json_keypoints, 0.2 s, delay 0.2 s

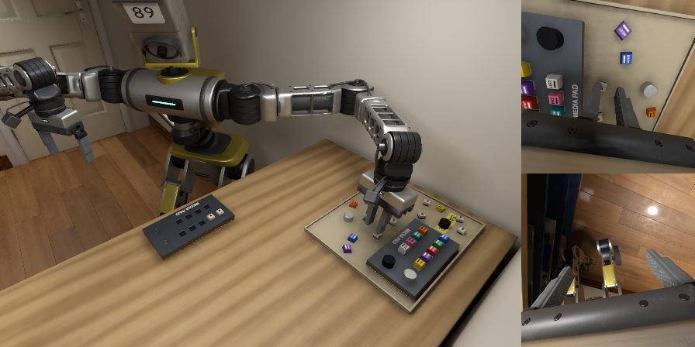R 306 -174 138, 0 0 -100, 0 -100 0, 110. L 221 603 52, 0 -1 -100, -62 -79 1, 21. Base. Camera 775 509 563, -76 -26 -59, -32 95 0
{"right": {"points": [305.9, -174.8, 257.9, 305.7, -109.5, 138.1, 305.7, -239.5, 137.8]}, "left": {"points": [220.8, 604.4, 171.5, 207.8, 587.1, 51.7, 233.5, 619.7, 51.4]}, "base": [0.0, 0.0, 0.000]}

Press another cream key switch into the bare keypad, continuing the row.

{"right": {"points": [306.1, -174.7, 258.1, 305.9, -109.5, 138.2, 305.9, -239.5, 137.9]}, "left": {"points": [220.6, 614.9, 163.1, 207.7, 598.5, 43.2, 233.5, 631.0, 43.1]}}
